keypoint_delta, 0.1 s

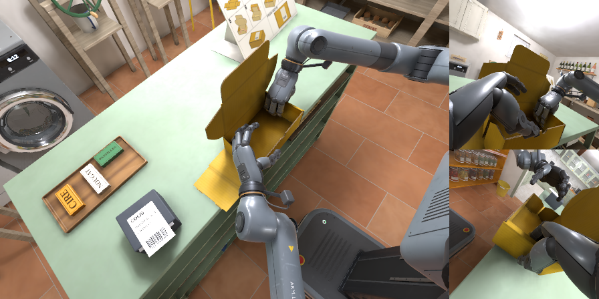R 142 618 488, 2 100 0, -61 1 -79, 4, tips 16 37 123, 24 57 124, 6 57 123, -14 57 120. L 63 516 310, 52 35 78, 66 40 -63, 77, tips 17 1 124, 27 -89 125, 6 -95 124, -17 -98 121. Base. Camera 646, -7 87 48, 100 8 0

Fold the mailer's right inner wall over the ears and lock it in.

R503502498497500496503500503t503524490i499487495m500492496r500499499 L517485516479521500496527490t500495500i499506500m500505500r500504500 B500500500
